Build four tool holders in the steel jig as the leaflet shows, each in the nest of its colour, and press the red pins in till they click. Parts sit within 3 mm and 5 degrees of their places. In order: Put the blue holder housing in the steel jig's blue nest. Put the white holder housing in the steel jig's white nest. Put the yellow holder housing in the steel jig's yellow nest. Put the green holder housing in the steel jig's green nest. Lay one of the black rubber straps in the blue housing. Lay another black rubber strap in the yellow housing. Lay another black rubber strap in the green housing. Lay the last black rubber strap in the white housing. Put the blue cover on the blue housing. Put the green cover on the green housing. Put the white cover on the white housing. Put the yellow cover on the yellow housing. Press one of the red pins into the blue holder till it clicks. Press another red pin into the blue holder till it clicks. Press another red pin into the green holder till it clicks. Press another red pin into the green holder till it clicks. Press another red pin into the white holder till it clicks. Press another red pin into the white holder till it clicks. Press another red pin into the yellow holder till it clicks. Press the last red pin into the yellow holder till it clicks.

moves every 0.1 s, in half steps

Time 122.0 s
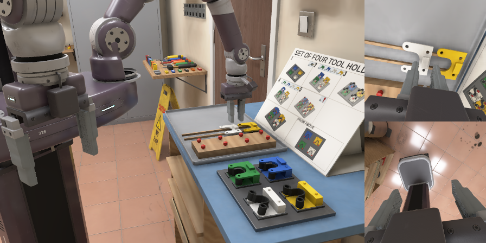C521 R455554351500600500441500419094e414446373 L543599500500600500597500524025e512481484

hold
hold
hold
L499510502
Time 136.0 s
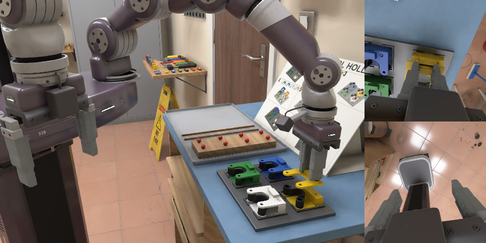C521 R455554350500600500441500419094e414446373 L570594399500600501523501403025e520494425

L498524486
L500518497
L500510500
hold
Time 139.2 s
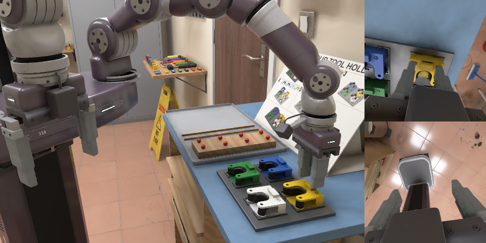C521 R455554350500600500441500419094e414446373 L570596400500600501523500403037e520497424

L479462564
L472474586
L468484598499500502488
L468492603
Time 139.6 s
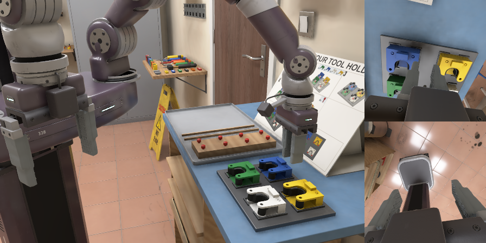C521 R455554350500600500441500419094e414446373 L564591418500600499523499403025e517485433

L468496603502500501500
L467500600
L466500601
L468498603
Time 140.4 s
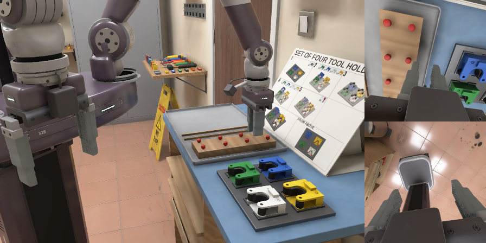C521 R455554351500600500441500419094e415446373 L550592460500600499523499403025e513475457

L480518562
L486522537
L493524517
L498514503
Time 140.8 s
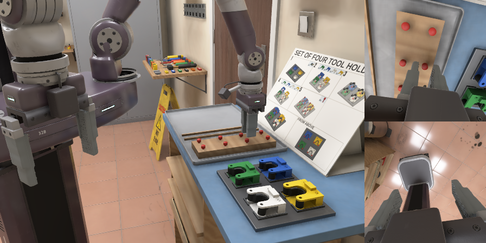C521 R455554351500600500441500419094e415446373 L548597466500600499523500403025e514478463

L497504500
hold
hold
L496506499
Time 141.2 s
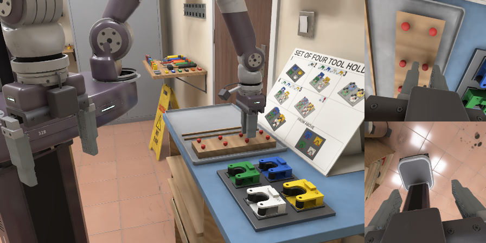C521 R455554351500600500441500419094e415446373 L548597466500600500523500403025e515479463

L497512498501498498500
L497516498
L498516499
L497512500
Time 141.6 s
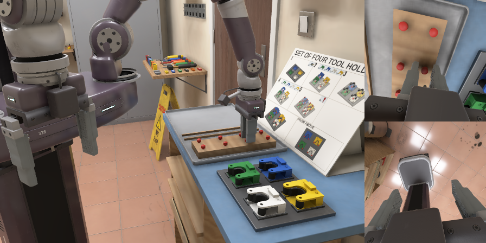C521 R455554351500600500441500419094e414446373 L548601466500600500524500403025e516481462

L497508500
hold
hold
L500498500500500500475
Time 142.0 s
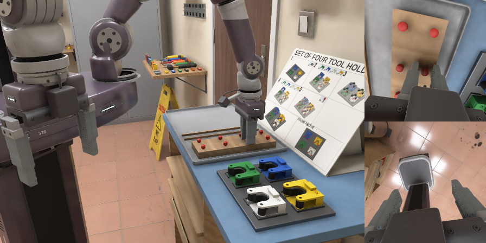C521 R455554351500600500441500419094e414446373 L547602466500600500524500403025e517482462

hold
L497498500
hold
L497494500
L498480499
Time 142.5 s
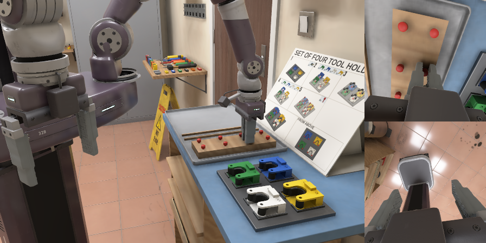C521 R455554351500600500441500419094e415446373 L548602466500600500524500403011e517482463

L498464499
L496444495
L496430485
L502438457
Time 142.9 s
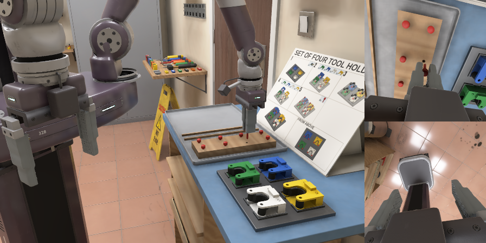C521 R455554351500600500441500419094e415446373 L548592465501600500524500403011e512474461

L506454427
L508474410
L508490404
L508500404
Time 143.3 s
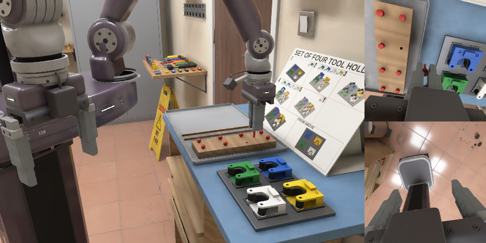C521 R455554350500600500441500419094e414446373 L550585448500600501524501403011e510471451

L506506413
L504512434
L502518452
L502522474
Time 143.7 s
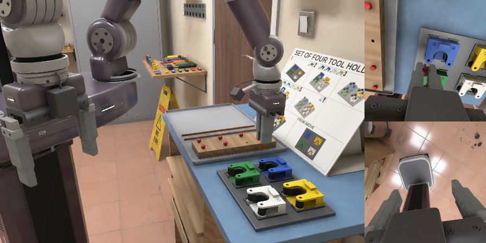C521 R455554350500600500441500419094e414446373 L552588433500600501524501403011e511474443

L500520493
L498514499
L497508500
hold
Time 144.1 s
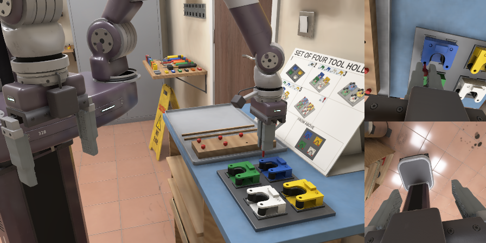C521 R455554351500600500441500419094e414446373 L552591432500600501524501403011e513477442

hold
hold
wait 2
L497504500
L496508499
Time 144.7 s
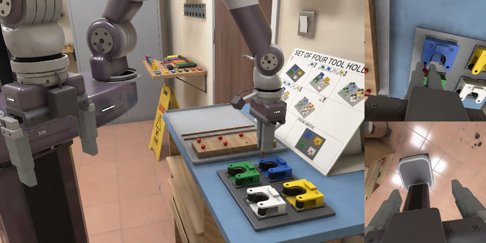C521 R455554350500600500441500419094e414446373 L552592432500600501524501403011e513477442

L496508499
L497506500
L497504500
L498504499
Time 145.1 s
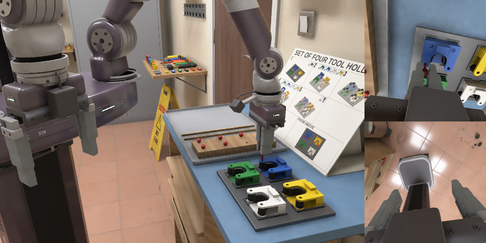C521 R455554350500600500441500419094e414446373 L551594432500600501524501403011e514479441

L498504499
L499502502
L499500502
hold
hold
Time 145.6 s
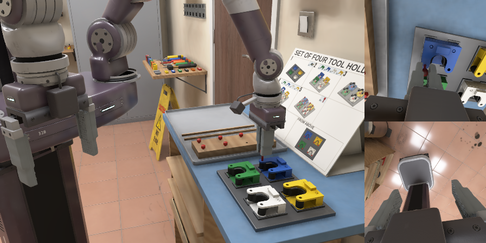C521 R455554350500600500441500419094e414446373 L552595432500600501524501403011e514479441

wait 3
L497504500
L497508500
L498510499
L498510499
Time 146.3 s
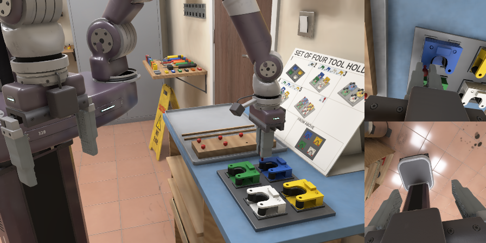C521 R455554350500600500441500419094e414446373 L551596432500600501524501403011e515480441

L498512499
L498514499
L498512499
L498514499
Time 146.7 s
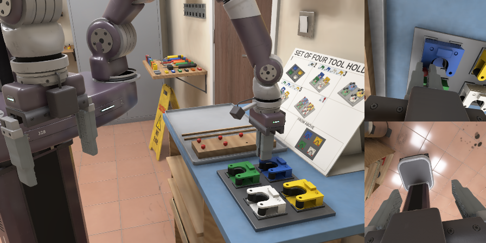C521 R455554351500600500441500419094e415446373 L551598432500600501524501403011e516482441

L498516499
L497518500
L497514500
hold
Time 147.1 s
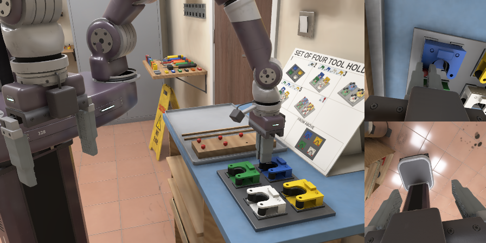C521 R455554350500600500441500419094e415446373 L552600432500600501524501403011e516483440

hold
hold
L498502499
L498500499500500500513
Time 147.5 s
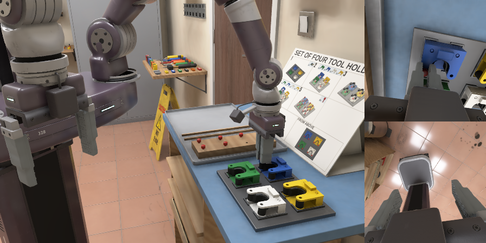C521 R455554350500600500441500419094e415446373 L552600432500600501524501403011e516483440

hold
hold
hold
L496494502
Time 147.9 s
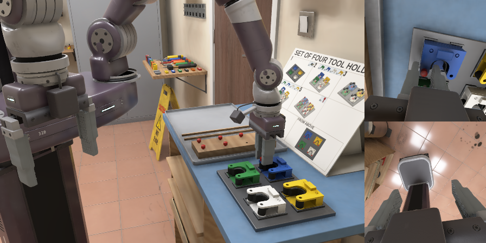C521 R455554350500600500441500419094e414446373 L552601432500600501524501403024e516483440

L498478503
L495462506
L480456528
L462460552
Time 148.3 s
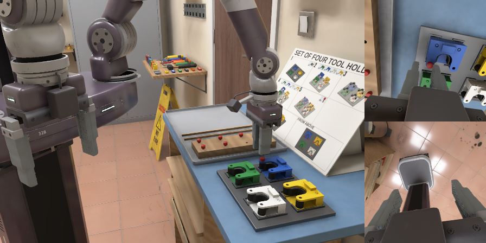C521 R455554350500600500441500419094e414446373 L550594434500600501524501403024e513478442

L449474574
L442488584499502502500
L441498585
L443504585
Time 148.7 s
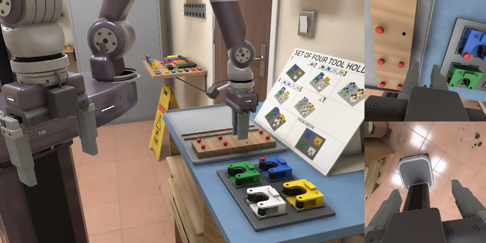C521 R455554351500600500441500419094e415446373 L537591452500600499523499403024e508471453

L452514569
L462520552
L476524530
L488524513
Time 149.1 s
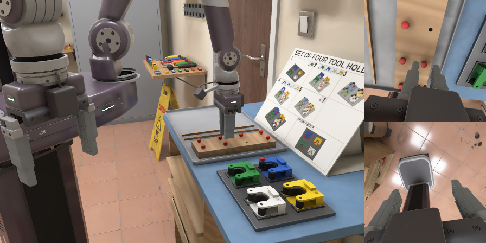C521 R455554351500600500441500419094e415446373 L531595461500600499523499403024e507472460

L496516505
hold
hold
hold
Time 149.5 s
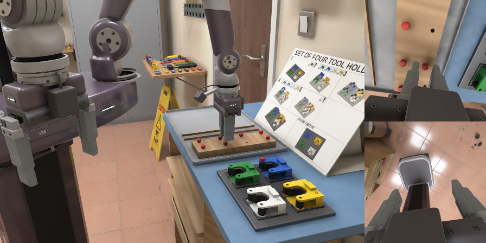C521 R455554351500600500441500419094e414446373 L531597462500600500523500403024e508473460

L498506499501500498500
L498514499
L498518499
L498516499
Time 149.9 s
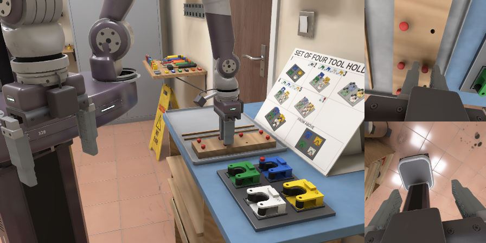C521 R455554351500600500441500419094e414446373 L531600462500600500523500403024e510476460

L500512500
L499508502
L497504500
hold
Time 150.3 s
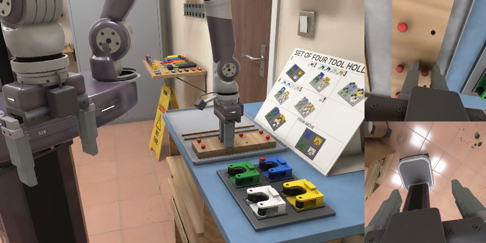C521 R455554351500600500441500419094e414446373 L531602462500600500523500403024e511478460

hold
L498498499500500500476
hold
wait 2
L499496502
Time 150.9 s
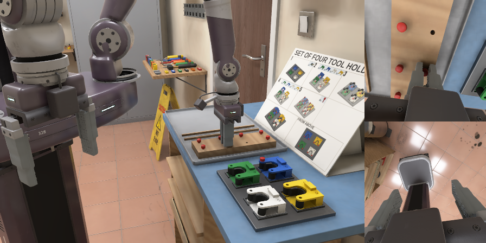C521 R455554351500600500441500419094e414446373 L531602462500600500523500403011e511478460

L497480500
L498460499
L501440491
L507430480
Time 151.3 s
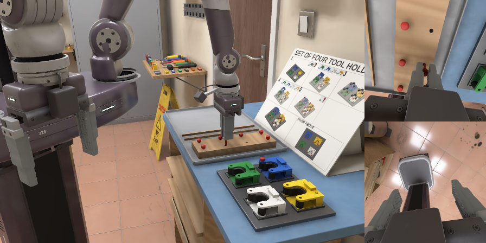C521 R455554351500600500441500419094e415446373 L531595461501600500523500403011e507472459

L521440454
L536460427
L546478412
L548488409
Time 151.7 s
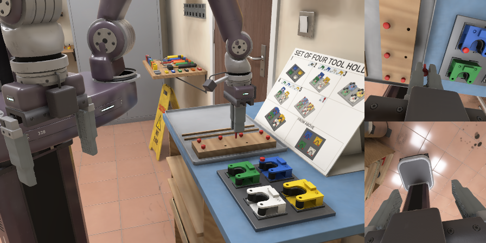C521 R455554351500600500441500419094e414446373 L538586448500600501523501403011e504467451

L547496408
L546500410
L544504411
L543508417
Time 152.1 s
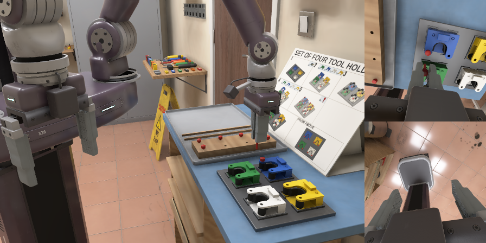C521 R455554350500600500441500419094e414446373 L548585432500600501523501403011e509472441

L532516435
L524522453
L513524475
L503522492
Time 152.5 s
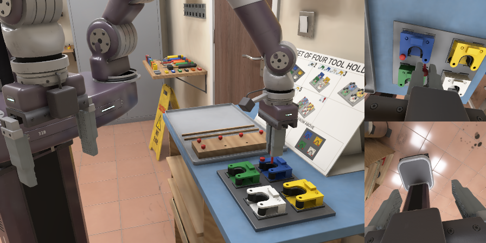C521 R455554350500600500441500419094e414446373 L555590419500600501523501403011e513479435

L497516500
L497508500
hold
L498500499
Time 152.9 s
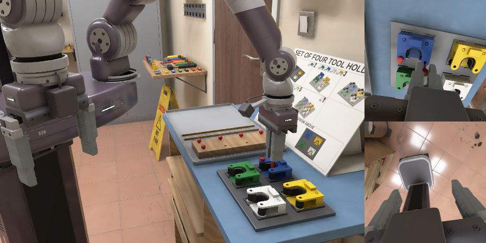C521 R455554350500600500441500419094e414446373 L555592419500600501523500403011e514480434

hold
hold
L499498502
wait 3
L499500502
L500502503
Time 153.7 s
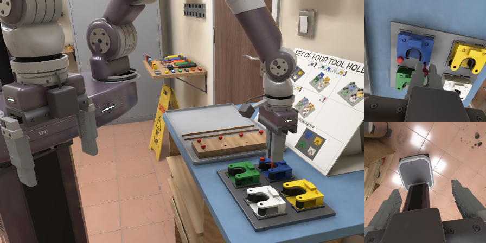C521 R455554350500600500441500419094e414446373 L555593419500600501523500403011e514481434

L499504502
L500506500
L498506499
L497504500
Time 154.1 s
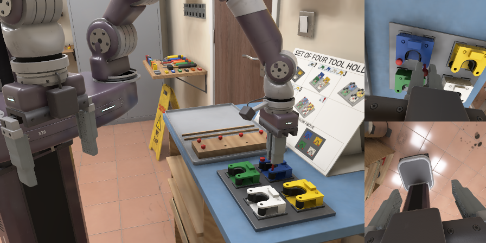C521 R455554350500600500441500419094e414446373 L555594419500600501523500403011e514482434

L497502500
L499502502
hold
hold
hold
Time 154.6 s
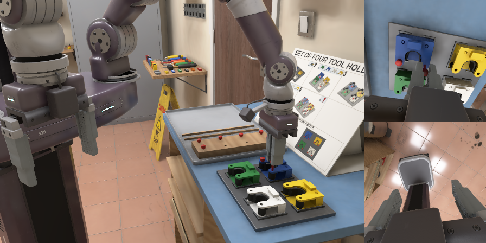C521 R455554350500600500441500419094e414446373 L555595419500600501523500403011e515482434

L497498500
hold
L497500500
L497506500
L497510500
L499510502
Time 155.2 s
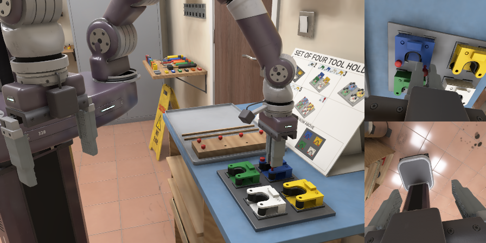C521 R455554350500600500441500419094e414446373 L555596419500600501523500403011e515483434

L500510500
L498514499
L498514499
L497512500
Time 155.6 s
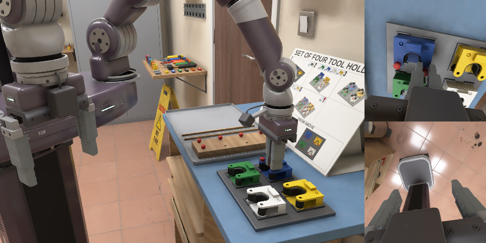C521 R455554350500600500441500419094e415446373 L555598419500600501523501403011e516485433

L497514500
L497518500
L497520500
hold
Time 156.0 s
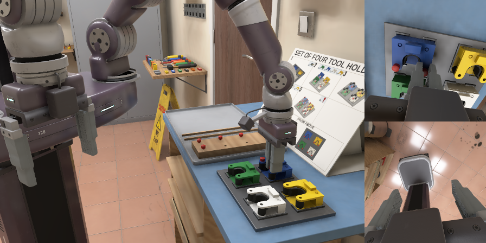C521 R455554350500600500441500419094e415446373 L555600419500600501523501403011e516486433

hold
hold
L497502500
L498500499500500500513
L498498499
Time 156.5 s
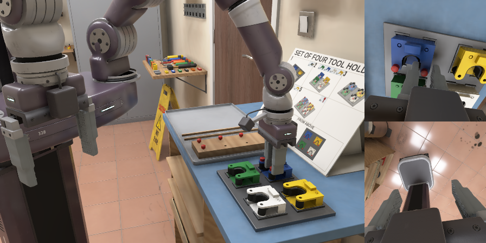C521 R455554350500600500441500419094e414446373 L555601419500600501523501403024e517486433

hold
hold
L498494503
L499480504
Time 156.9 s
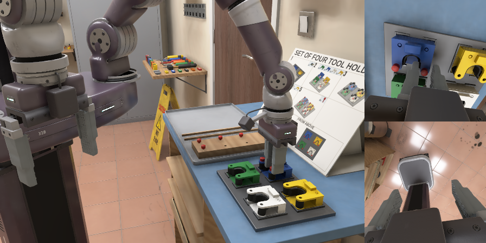C521 R455554350500600500441500419094e414446373 L555600419500600501523501403024e516486433

L500464510
L506458539
L511462570
L518472592
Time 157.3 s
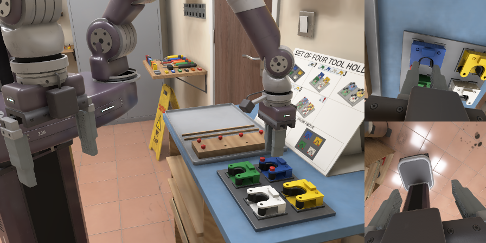C521 R455554350500600500441500419094e414446373 L556593427501600500523500403024e515480439

L521486604
L523494608
L522498610500498500500
L521502607
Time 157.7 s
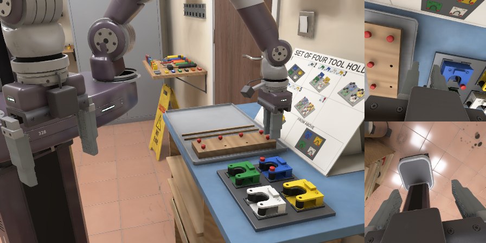C521 R455554351500600500441500419094e414446373 L561591452500600499524499403024e517479452

L519506603
L517512589
L512518568
L506524539
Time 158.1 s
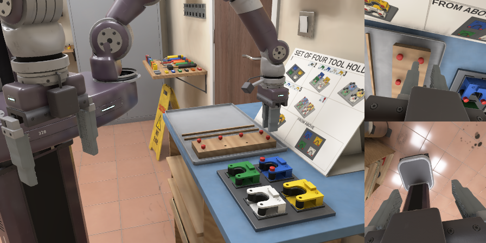C521 R455554351500600500441500419094e414446373 L564594469500600499524499403024e520483463

L503524517
L499514504
L497504500
hold
hold
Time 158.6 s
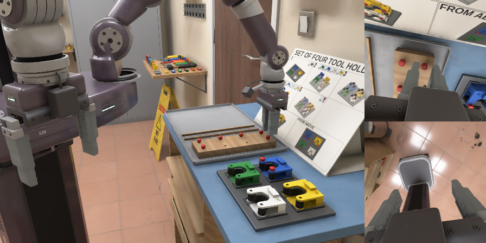C521 R455554351500600500441500419094e414446373 L565597470500600500524500403024e521486465

L497498500
L497500500
L497506500
L497512500500502500500
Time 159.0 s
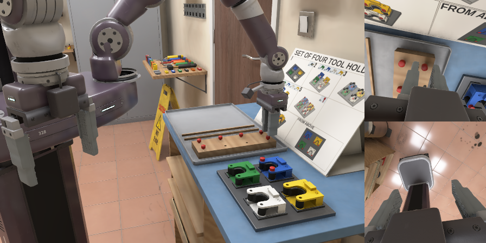C521 R455554351500600500441500419094e414446373 L565598470500600500524500403024e521486465

L497516500
L497516500
L497512500
L497508500
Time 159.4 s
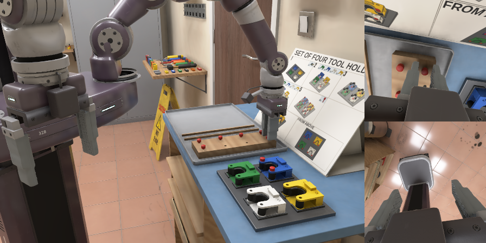C521 R455554351500600500441500419094e414446373 L565602470500600500523500403024e523489465

hold
hold
L498496499501500498476
hold
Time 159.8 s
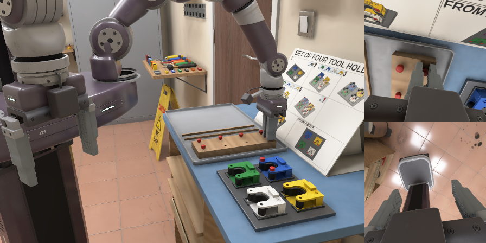C521 R455554351500600500441500419094e414446373 L565602470500600500523500403012e523489465

hold
L497498500
L497494500
L497478500
L497458498
